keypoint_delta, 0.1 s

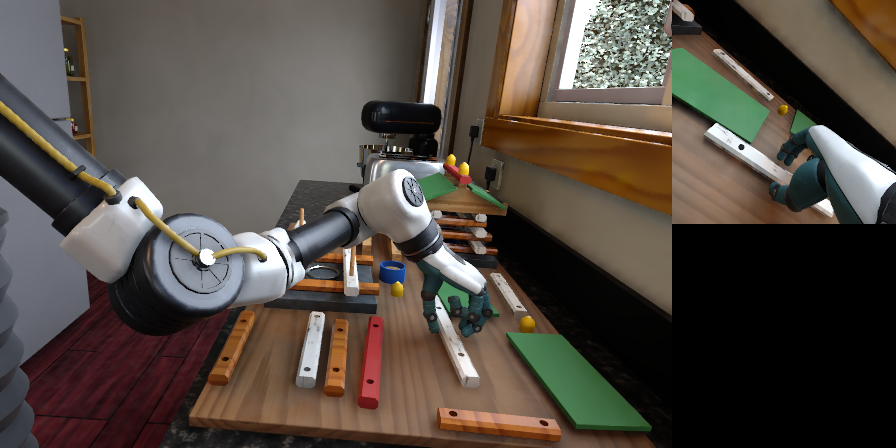R 197 327 609, 3 100 0, 100 -3 0, 31, tips 15 24 125, 23 70 125, 7 70 125, -10 40 66, -22 39 59. Base. Camera 366, 2 28 96, 100 -6 0

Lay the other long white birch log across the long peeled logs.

R500508500505500500496500500t500500500i500500500m500500500r500500500l500500500 B500500500
